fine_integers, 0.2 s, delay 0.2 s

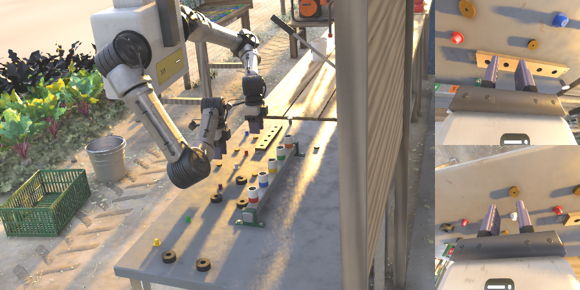R 204 37 58, 0 0 -100, 5 100 0, 33. L 283 253 65, 0 0 -100, 5 100 0, 33. Camera 855 -1532 837, -35 85 -40, 94 33 -12
20419,3701,5836,771,31388,-28,3297,28302,25265,6478,-724,-31386,-25,3303

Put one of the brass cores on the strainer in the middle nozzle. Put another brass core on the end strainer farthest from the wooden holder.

19220,5358,5467,774,31385,-1,3297,26278,29970,5513,-725,-31390,-29,3303
